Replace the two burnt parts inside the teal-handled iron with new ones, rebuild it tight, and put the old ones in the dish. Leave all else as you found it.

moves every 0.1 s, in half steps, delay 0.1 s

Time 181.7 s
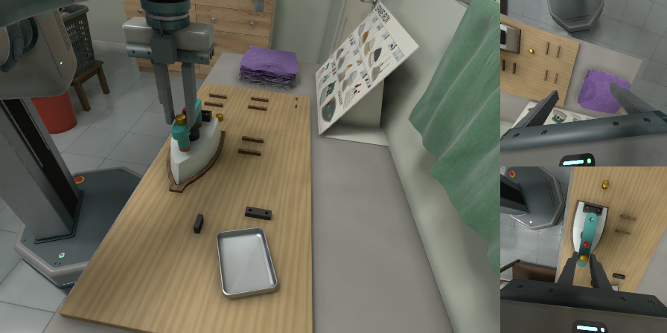C542 R467577363500600500600500491030e420515292 L499549478500600500472500596128e430497526

R498468504
R499444506500494500500
R503428524500466500500
R509428544500430500503e525440541
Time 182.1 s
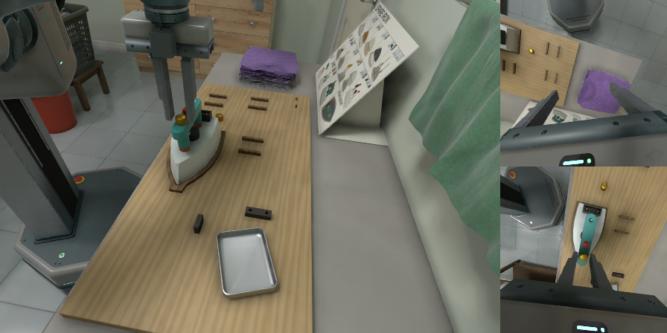C542 R467570364500600500600500495030e420511294 L499549478500600500472500596128e430497526

R516448568500396500500e544442553
R519474580500376500500e559454560
R522498585500366500500e564464562
R522512588500362500500e567472562
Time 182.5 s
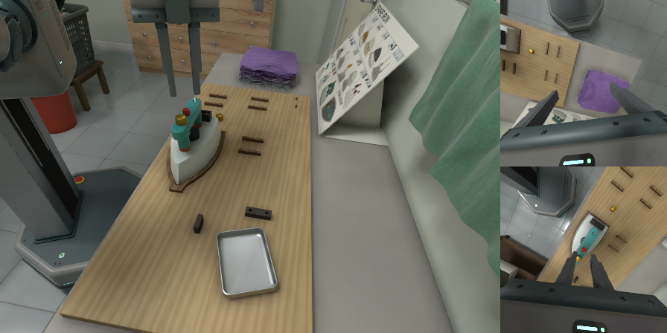C542 R469564374500600500590500544033e427502302 L499549478500600500472500596128e430497526

R523522590500360500500e570482563
R523530590500358500500
R522538588502358499500
R522546588503360501500e572506566
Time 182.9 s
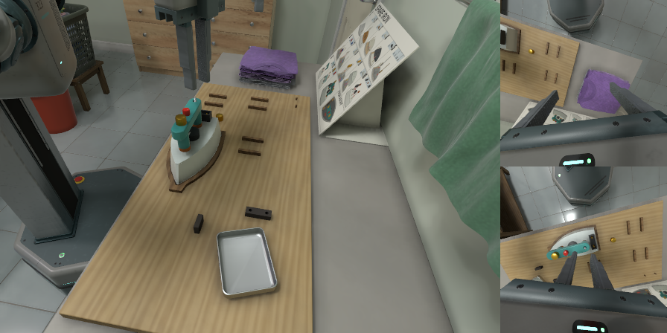C542 R473568387500600499534501594033e438499313 L499549478500600500472500596128e430497526

R522554588503360501500e574516567
R522562588500360500500e578526569
R522574588502362499500e579536571
R520588586502366499500e572528575
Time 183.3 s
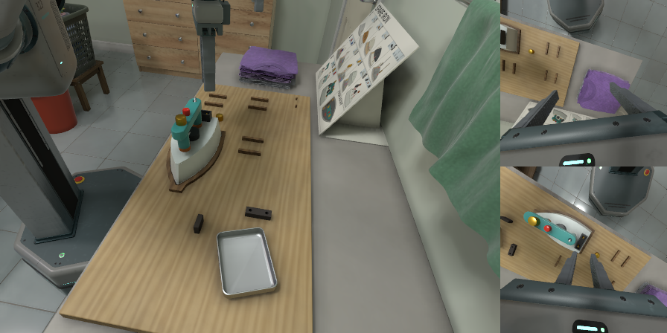C542 R477576401500600499460500592033e450502323 L499549478500600500472500596128e430497526

R518600574502384499500e563524571
R513606558502406499500
R507594538502438499500
R503572520502466499500e525518529
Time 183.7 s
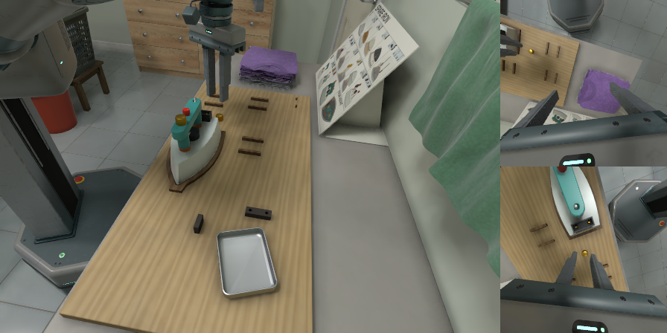C542 R480592412500600500414500551033e459506333 L499549478500600500472500596128e430496526

R500544507
hold
hold
hold
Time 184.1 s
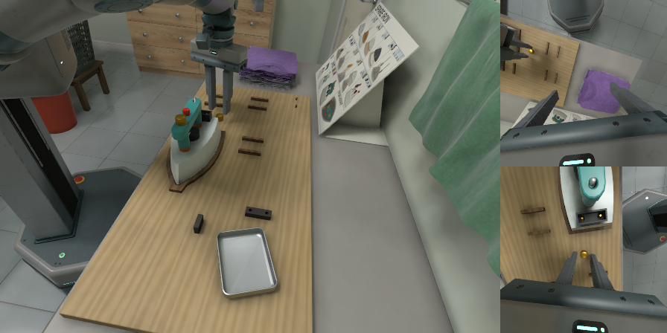C542 R481600414500600500409500542033e460507335 L499549478500600500472500596128e430496526

hold
R497512502
R497526502
R497534502
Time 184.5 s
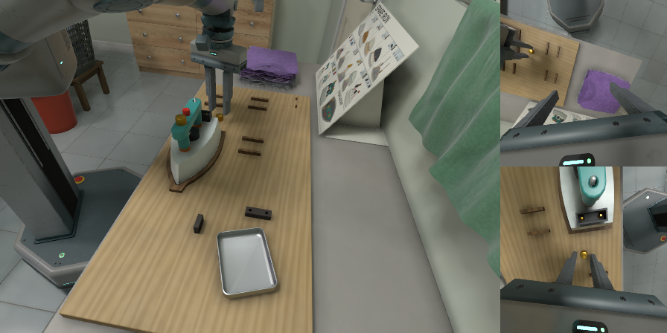C542 R480601414500600500410500543033e460507335 L499549478500600500472500596128e430497526

R497530502
R498520501
hold
hold
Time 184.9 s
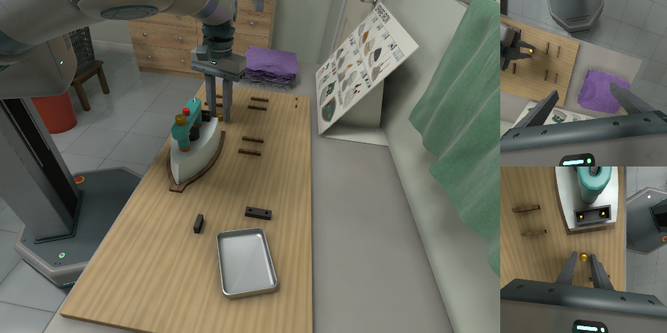C542 R480605414500600500410500543033e461509336 L499549478500600500472500596128e430497526

R497498502500500500467
R497498502
hold
R498500501
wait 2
R498470501500498500500
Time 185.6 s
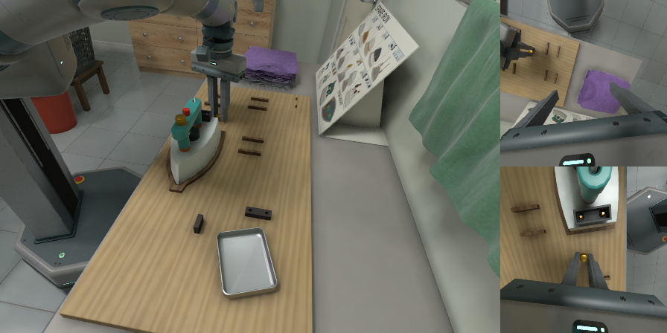C542 R480606414500600500410500543019e462509336 L499549478500600500472500596128e430497526

R496440498500490500500e488484491
R493408488499458498500
R486394473499422498500
R483398461500390500500e466490453
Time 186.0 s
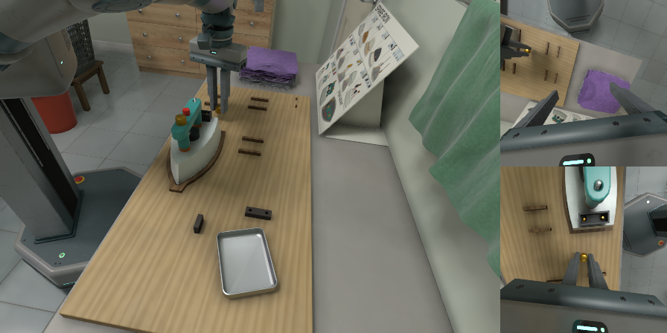C542 R480595412500600500404500527019e458505333 L499549478500600500472500596128e430496526

R480412456498372501500e468502449
R480428453498362501500e473514449
R480438453498358501500e475518452
R480444453500358500500e474518455
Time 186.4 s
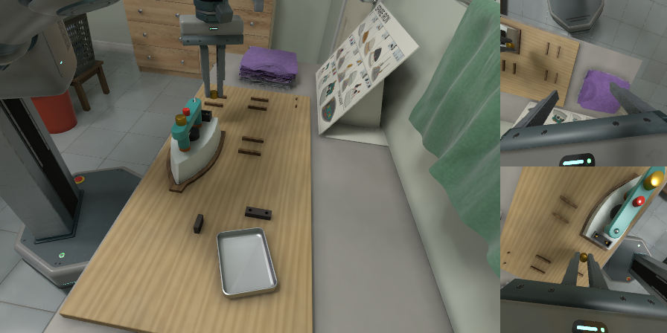C542 R477582405500600500410500457019e453506324 L499549478500600500472500596128e430497526

R479450454500358500500e475522456
R479456454500358500500e476524458
R479460452499358498500e477526460
R479464452498358501500e479524462
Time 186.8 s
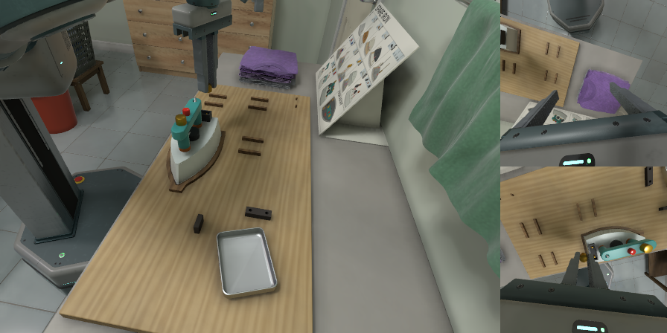C542 R474574397500600500474500403019e448510317 L499549478500600500472500596128e430497526

R479466452498358501500
R479472454498358501500e473512465
R480478456500364500500e470508467
R482488464500382500500e469500470
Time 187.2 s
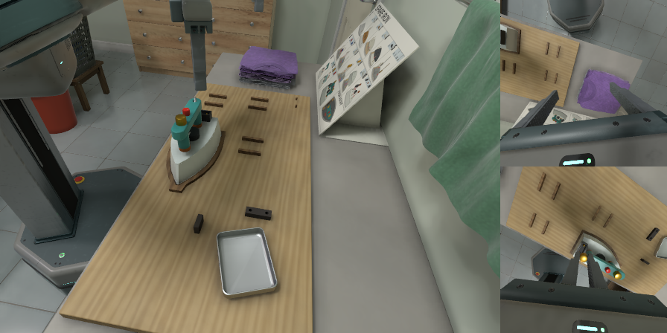C542 R472571390500600500540500408019e444512310 L499549478500600500472500596128e430497526

R487498471500406500500e475502475
R490504480500440500500
hold
hold
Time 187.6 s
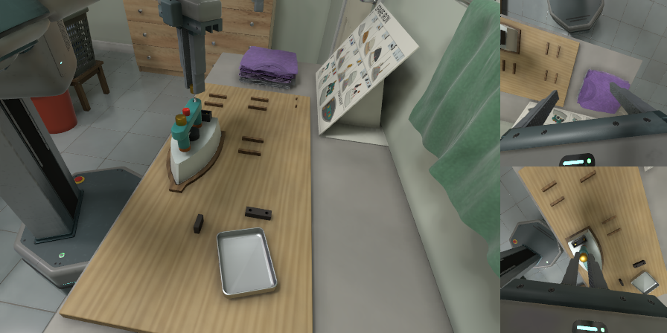C542 R470571386500600500574500432019e440513307 L499549478500600500472500596128e430497526

hold
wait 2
R497508502
R497516502
R497524502
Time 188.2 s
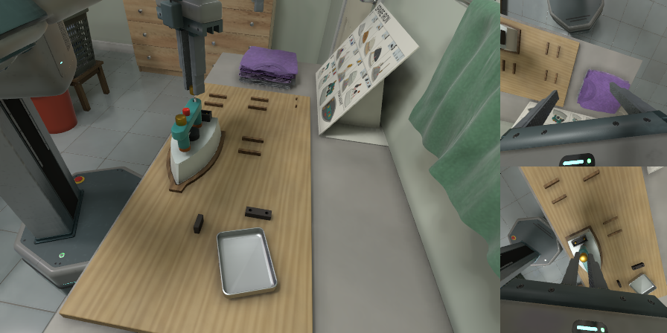C542 R470571386500600500574500433019e440513307 L499549478500600500472500596128e430497526

R498522501
R498516501
hold
hold
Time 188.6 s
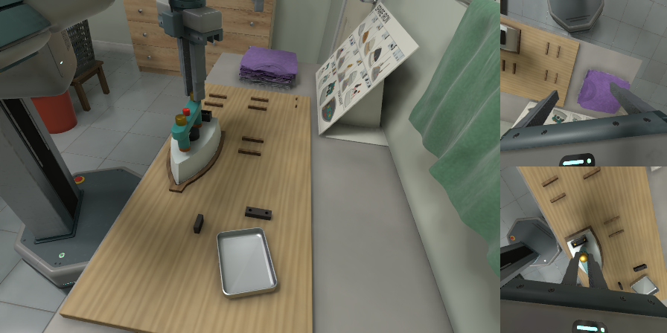C542 R470575386500600500574500433019e440514307 L499549478500600500472500596128e430497526

hold
hold
R498502501500544500500
R498502501500590500500e499492503
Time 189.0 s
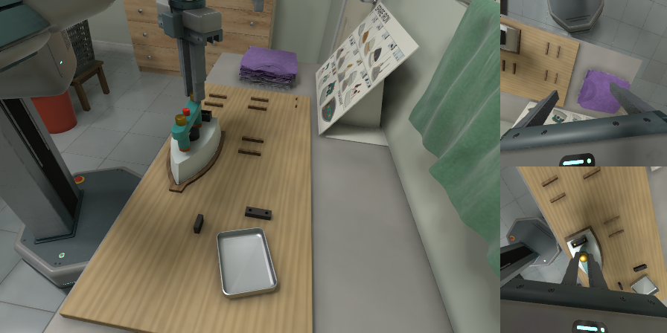C542 R470575386500600500568500427019e440514307 L499549478500600500472500596128e430497526

R498502501500630500500
R498502501500646500500e496484505
R498502501500652500500
R497502502500654500500e495484503
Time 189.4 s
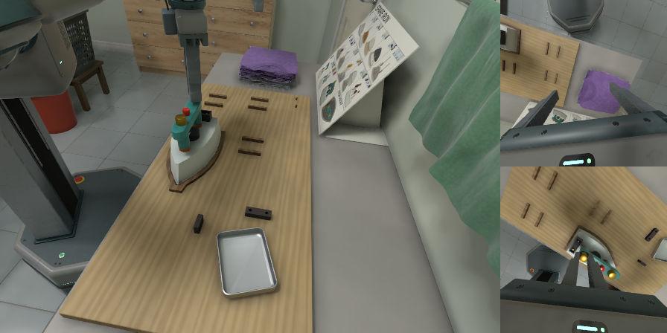C542 R470575386500600500508500400019e439511307 L499549478500600500472500596128e430497526

R497500502500654500500
R497500502500654500500e496484505
R497500502500654500500
R497500502500654500500
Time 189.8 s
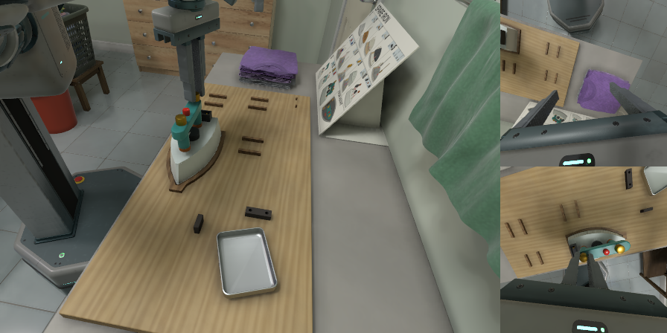C542 R470575386500600500432500426019e438508307 L499549478500600500472500596128e430497526

R497500502500654500500e494480506
R497500502500654500500
R497500502500654500500
R497500502500654500500e492474510
